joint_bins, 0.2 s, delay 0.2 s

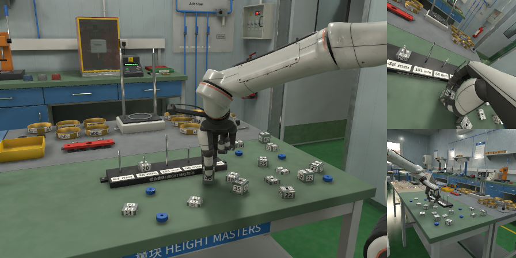R joints -27 -2 114 -55 60 58, 562 152 831, -1 0 -100, 89 -45 -1, 29, tips 21 41 176, 34 91 178, 9 91 178, -14 57 86, -30 57 78. Torso joints 267. Base. Camera -243 532 1219, 89 -36 -29, -38 -93 1

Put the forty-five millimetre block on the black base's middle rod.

130 136 102 139 135 96 27 128 124 129 128 130 128 128 130 129 128 128 127 128 129 126 128 128 128 128
